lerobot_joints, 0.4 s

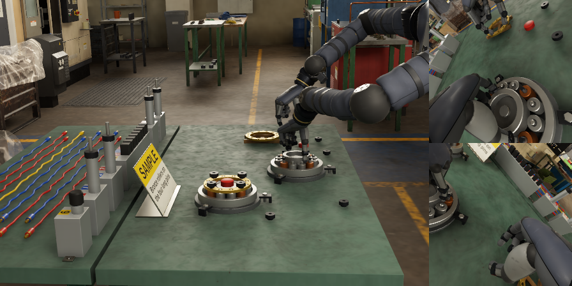R joints 78 81 -106 117 47 -35 44, 465 -346 957, 0 0 -100, 97 23 0, 18, tips 16 24 124, 15 70 126, 7 44 74, -10 40 66, -22 39 59. L joints 62 10 -90 87 54 -48 15, 470 -134 911, -1 1 -100, -40 92 1, 55, tips 15 1 124, 15 -93 126, 6 -45 63, -11 -43 56, -22 -42 51. Torso joints 802. Base. Camera 753 1590 1435, -2 -96 -27, -100 2 -3
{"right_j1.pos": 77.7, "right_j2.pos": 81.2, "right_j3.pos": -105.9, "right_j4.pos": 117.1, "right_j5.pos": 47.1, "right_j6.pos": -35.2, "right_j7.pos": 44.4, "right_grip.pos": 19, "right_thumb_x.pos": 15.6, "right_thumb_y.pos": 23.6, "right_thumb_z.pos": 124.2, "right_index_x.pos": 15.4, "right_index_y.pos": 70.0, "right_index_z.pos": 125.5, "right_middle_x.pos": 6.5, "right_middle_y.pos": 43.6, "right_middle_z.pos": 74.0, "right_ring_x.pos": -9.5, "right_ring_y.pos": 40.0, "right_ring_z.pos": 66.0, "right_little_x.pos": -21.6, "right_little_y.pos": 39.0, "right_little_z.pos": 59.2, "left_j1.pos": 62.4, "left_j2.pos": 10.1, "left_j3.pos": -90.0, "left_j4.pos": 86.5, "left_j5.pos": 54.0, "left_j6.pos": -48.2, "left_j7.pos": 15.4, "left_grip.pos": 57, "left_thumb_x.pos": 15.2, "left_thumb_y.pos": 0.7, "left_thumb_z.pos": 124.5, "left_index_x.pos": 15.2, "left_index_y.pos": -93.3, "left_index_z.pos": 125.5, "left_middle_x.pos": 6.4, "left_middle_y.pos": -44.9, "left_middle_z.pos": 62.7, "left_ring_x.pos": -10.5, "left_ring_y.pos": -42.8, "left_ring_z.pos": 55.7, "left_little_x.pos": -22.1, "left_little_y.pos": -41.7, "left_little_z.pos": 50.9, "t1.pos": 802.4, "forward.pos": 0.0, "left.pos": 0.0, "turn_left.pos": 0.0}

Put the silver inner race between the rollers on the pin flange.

{"right_j1.pos": 77.6, "right_j2.pos": 81.1, "right_j3.pos": -105.9, "right_j4.pos": 117.0, "right_j5.pos": 47.1, "right_j6.pos": -35.1, "right_j7.pos": 44.5, "right_grip.pos": 19, "right_thumb_x.pos": 15.7, "right_thumb_y.pos": 23.6, "right_thumb_z.pos": 124.3, "right_index_x.pos": 15.4, "right_index_y.pos": 69.8, "right_index_z.pos": 125.5, "right_middle_x.pos": 6.4, "right_middle_y.pos": 43.5, "right_middle_z.pos": 73.3, "right_ring_x.pos": -9.5, "right_ring_y.pos": 40.0, "right_ring_z.pos": 66.2, "right_little_x.pos": -21.2, "right_little_y.pos": 39.2, "right_little_z.pos": 58.4, "left_j1.pos": 62.5, "left_j2.pos": 10.1, "left_j3.pos": -90.0, "left_j4.pos": 86.7, "left_j5.pos": 54.0, "left_j6.pos": -48.3, "left_j7.pos": 15.5, "left_grip.pos": 44, "left_thumb_x.pos": 15.3, "left_thumb_y.pos": 1.9, "left_thumb_z.pos": 124.4, "left_index_x.pos": 15.3, "left_index_y.pos": -94.3, "left_index_z.pos": 125.5, "left_middle_x.pos": 6.4, "left_middle_y.pos": -44.9, "left_middle_z.pos": 62.7, "left_ring_x.pos": -10.7, "left_ring_y.pos": -43.1, "left_ring_z.pos": 55.3, "left_little_x.pos": -21.7, "left_little_y.pos": -41.7, "left_little_z.pos": 50.9, "t1.pos": 802.6, "forward.pos": 0.0, "left.pos": 0.0, "turn_left.pos": 0.0}
